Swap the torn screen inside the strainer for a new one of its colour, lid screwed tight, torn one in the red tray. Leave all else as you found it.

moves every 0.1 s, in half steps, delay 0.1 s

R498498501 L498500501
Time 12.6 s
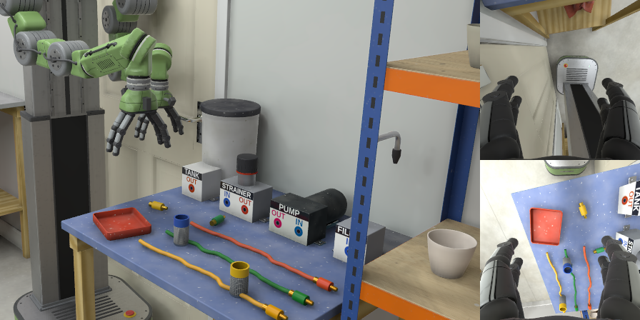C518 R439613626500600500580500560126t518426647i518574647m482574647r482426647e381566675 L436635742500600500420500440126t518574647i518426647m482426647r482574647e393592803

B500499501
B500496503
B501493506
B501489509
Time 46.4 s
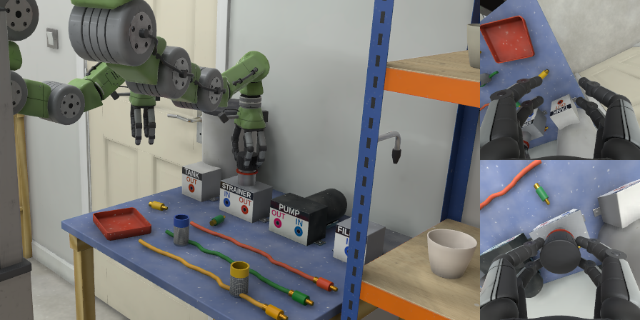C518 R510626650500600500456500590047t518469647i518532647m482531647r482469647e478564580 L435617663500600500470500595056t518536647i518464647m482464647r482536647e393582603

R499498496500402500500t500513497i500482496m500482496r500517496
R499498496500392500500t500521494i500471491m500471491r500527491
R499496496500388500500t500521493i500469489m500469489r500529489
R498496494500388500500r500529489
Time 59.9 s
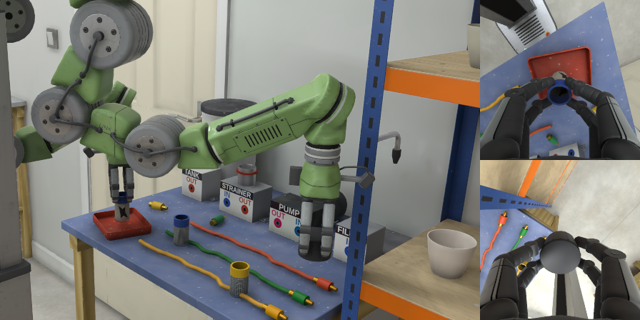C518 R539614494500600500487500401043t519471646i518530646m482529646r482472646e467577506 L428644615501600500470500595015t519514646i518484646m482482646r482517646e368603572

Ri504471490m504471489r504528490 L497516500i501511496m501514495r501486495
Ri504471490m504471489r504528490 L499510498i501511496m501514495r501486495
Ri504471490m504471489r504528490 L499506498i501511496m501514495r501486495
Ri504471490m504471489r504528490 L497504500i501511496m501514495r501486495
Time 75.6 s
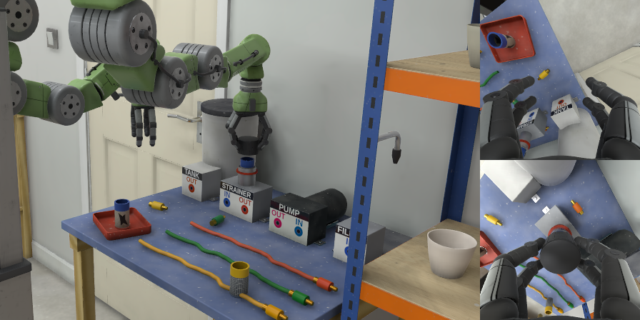C518 R510616650500600500599500513043t518471646i518530646m482529646r482472646e478552579 L435617662500600500470500595080t519548647i518452647m482452646r482548646e393582603

R501522494i505471490m504470489r504528490
R501530494i505471490m504470489r504528490
R499534496i504471490m504470488r504528490
R499530496500500500500i504471490m504470488r504528490
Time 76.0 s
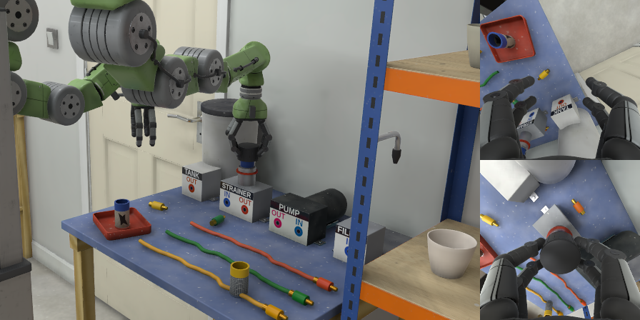C518 R510621650500600500599500513043t518471646i518530646m482529646r482472646e478554579 L435617662500600500470500595080t519548647i518452647m482452646r482548646e393582603

R499522496i504471490m504470489r504528490
R499512496i504471490m504470489r504528490
R499506496i504471490m504470489r504528490
R499502496i504471490m504471489r504528490
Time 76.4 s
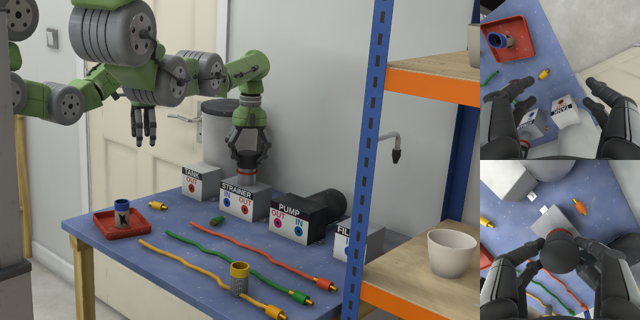C518 R510626650500600500599500513043t518471646i518530646m482529646r482472646e478556579 L435617662500600500470500595080t519548647i518452647m482452646r482548646e393582603

Ri504471490m504471489r504528490 L500498497
Ri504471490m504470489r504528490
Ri504471490m504470489r504528490
Ri504471490m504471489r504528490
R499498496500502500500i504471490m504471489r504528490
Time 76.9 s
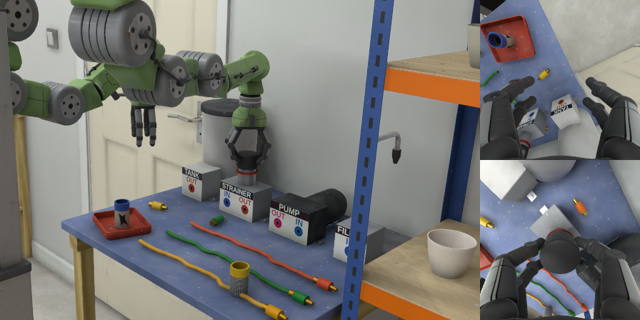C518 R510626650500600500599500513043t518471646i518530646m482529646r482472646e478556579 L435617662500600500470500595080t519548647i518452647m482452646r482548646e393582603

R499498496500520500500i504471490m504471489r504528490
R499498496500546500500i504471490m504470489r504528490
R499498496500574500500i504471490m504470489r504528490
R499500496500596500500i504471490m504471489r504528490
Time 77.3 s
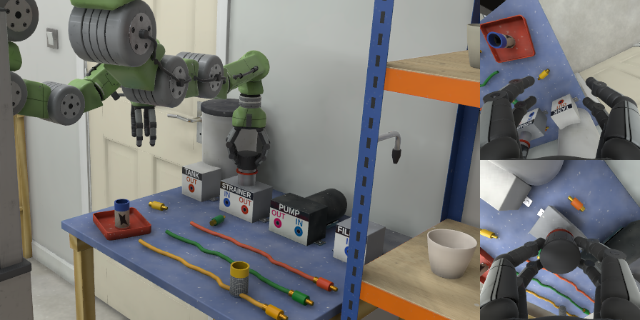C518 R509626650500600500599500490043t518471646i518530646m482529646r482472646e478557579 L435617662500600500470500595080t519548647i518452647m482452646r482548646e393582603

R501500494500606500500i504471490m504471489r504528490
R501498494500608500500i504471490m504471489r504528490
R501500494500610500500i504471490m504471489r504528490
R501500494500610500500i504471490m504471489r504528490
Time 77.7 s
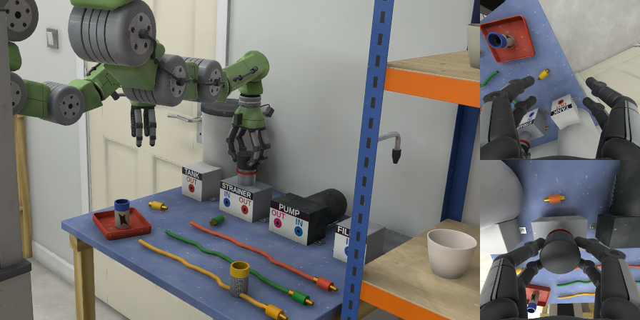C518 R509626650500600500563500423043t518471646i518530646m482529646r482472646e478560579 L435618662500600500470500595080t519548647i518452647m482452646r482548646e393582603

R501498494500610500500i504471490m504471489r504528490
R501500494500610500500i504471490m504471489r504528490
R501500494500610500500i504471490m504471489r504528490
R501498494501608502500i504471490m504471489r504528490
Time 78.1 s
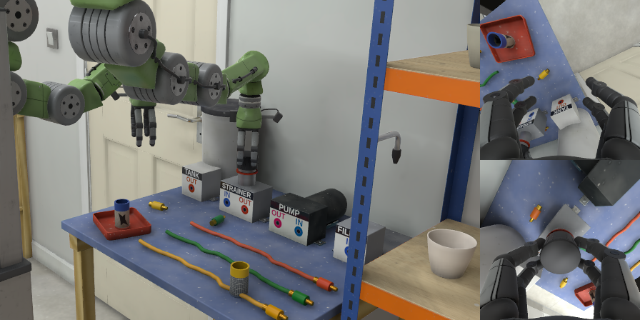C518 R509626651500600500497500400043t518471646i518530646m482529646r482472646e478562579 L435618662500600500470500595080t519548647i518452647m482452646r482548646e393582603

R501500494501608502500i504471490m504471489r504528490
R499500493500610500500i504471490m504471489r504528490
R499500493500610500500i504471490m504471489r504528490
R499500493500608500500i504471490m504471489r504528490
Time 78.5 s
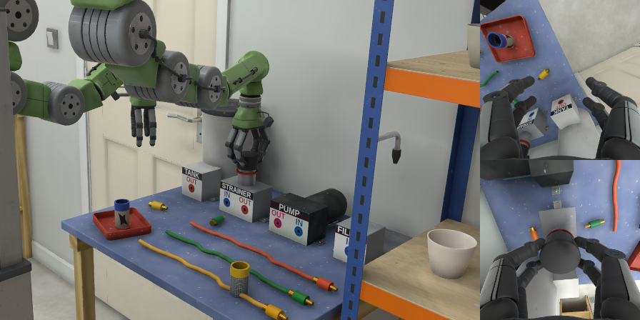C518 R509626651500600500425500434043t518470646i518529646m482528646r482472646e478564579 L435617662500600500470500595080t519548647i518452647m482452646r482548646e393582603

R499500493500608500500i504471490m504471489r504528490
R499500493500610500500i504471490m504471489r504528490
R499500493501610502500t500521493i504471490m504471489r504528490
R499500493501610502500i504471490m504471489r504528490
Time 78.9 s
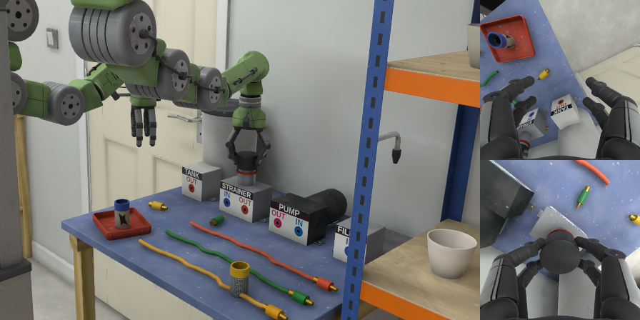C518 R510627651500600500402500519043t518471646i518530646m482529646r482472646e478564579 L435618662500600500470500595080t519548647i518452647m482452646r482548646e393582603

R499500493500610500500i504471490m504471489r504528490
R498500494500610500500i504471490m504471489r504528490
R498500494500610500500i504471490m504471489r504528490
R498498494500608500500i504471490m504471489r504528490
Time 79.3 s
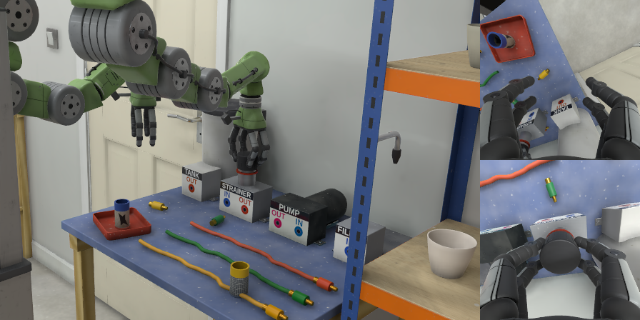C518 R510627651500600500447500584043t518471646i518530646m482529646r482472646e478565579 L435617662500600500470500595080t519548647i518452647m482452646r482548646e393582603

R498498494500608500500i504471490m504471489r504528490
R498498494500608500500i504471490m504471489r504528490
R498498494500610500500i504471490m504471489r504528490
R498496494502608499500i504471490m504471489r504528490
